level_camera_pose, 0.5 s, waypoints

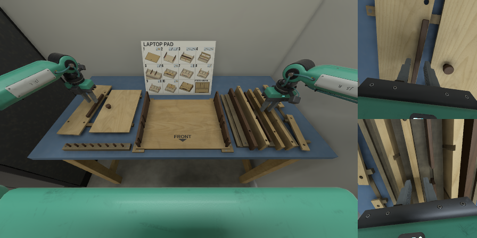R 447 449 419, 0 100 0, -100 0 0, 27. L -479 454 489, 0 100 0, 100 0 -6, 29. Base. Head 0 52. Camera 504, 0 79 62, 100 0 0
R612612355500600500400500500027 L380614372500600500600500494029 B500500500 E500500

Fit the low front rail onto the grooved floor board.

R612622355500600500400500500027
